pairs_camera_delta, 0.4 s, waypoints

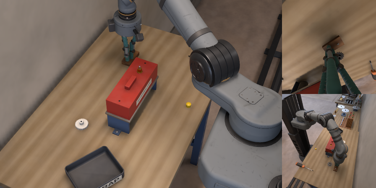R -50 -149 1518, -1 67 74, 30 -71 64, 8. Base. Camera 1059, 0 -67 -74

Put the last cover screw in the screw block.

position x=-1 y=+2 z=+2 grip=-3 | base forward=+0 left=+0 turn_left=+0.0
